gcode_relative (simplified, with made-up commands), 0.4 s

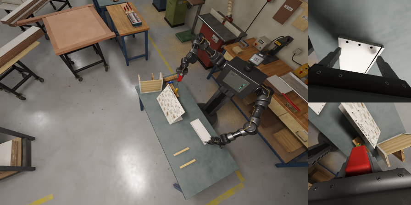R 506 -425 506, 0 0 -100, 72 -69 0, 42. L 582 255 48, -8 -30 -95, 97 -25 -1, 99. Base. Camera 1332 37 1575, -34 -34 -88, -75 66 4

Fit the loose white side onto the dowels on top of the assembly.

T1 G91 G1 X0.0 Y0.0 Z0.0 A0.0 B0.0 C0.0 S32.3
T2 G91 G1 X0.5 Y-0.4 Z-4.1
